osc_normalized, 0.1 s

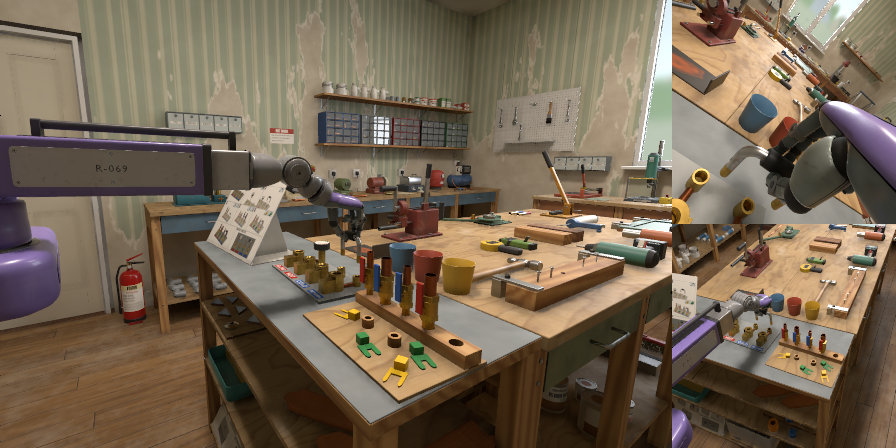R 735 -124 140, 27 -3 -96, 95 -16 27, 16, tips 15 31 121, 23 62 122, 7 62 122, -8 29 64, -17 31 56. Base. Camera 167 -767 323, 62 77 -18, 78 -63 0

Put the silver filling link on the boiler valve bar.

[0.017, 0.030, -0.048, 0.000, 0.000, 0.000, 0.96, 0.000, 0.000, 0.000, 0.000, 0.000, 0.000, 0.000, 0.000, 0.000, 0.000, 0.000, 0.000, 0.000, 0.000, 0.000, 0.000, 0.000, 0.000]
